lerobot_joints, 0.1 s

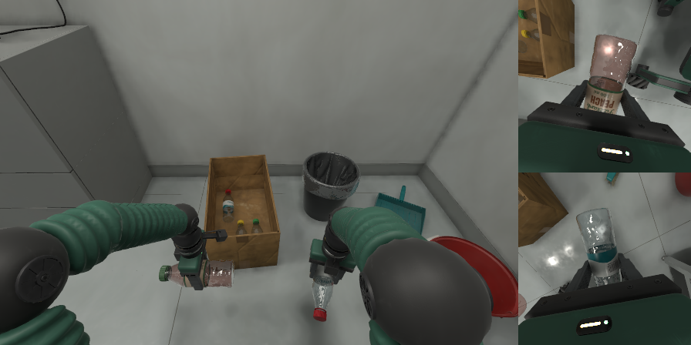R joints -29 23 -31 120 18 41 1, 429 -184 374, 0 0 -100, -25 -97 0, 57. L joints 23 24 30 119 -18 41 -72, 432 179 373, 0 0 -100, -100 -1 0, 69. Torso joints 74. Base. Camera 116 1 1067, 74 1 -67, 2 -100 0
{"right_j1.pos": -29.0, "right_j2.pos": 23.4, "right_j3.pos": -31.1, "right_j4.pos": 119.6, "right_j5.pos": 18.0, "right_j6.pos": 41.4, "right_j7.pos": 0.8, "right_grip.pos": 52, "left_j1.pos": 23.2, "left_j2.pos": 23.8, "left_j3.pos": 30.0, "left_j4.pos": 118.9, "left_j5.pos": -17.5, "left_j6.pos": 41.5, "left_j7.pos": -71.6, "left_grip.pos": 63, "t1.pos": 73.6, "forward.pos": 0.0, "left.pos": 0.0, "turn_left.pos": 0.0}

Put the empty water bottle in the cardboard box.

{"right_j1.pos": -29.0, "right_j2.pos": 23.3, "right_j3.pos": -31.1, "right_j4.pos": 119.7, "right_j5.pos": 18.0, "right_j6.pos": 41.3, "right_j7.pos": 0.9, "right_grip.pos": 50, "left_j1.pos": 23.2, "left_j2.pos": 23.7, "left_j3.pos": 30.0, "left_j4.pos": 118.9, "left_j5.pos": -17.5, "left_j6.pos": 41.5, "left_j7.pos": -71.6, "left_grip.pos": 61, "t1.pos": 73.7, "forward.pos": 50.0, "left.pos": -0.2, "turn_left.pos": 0.8}
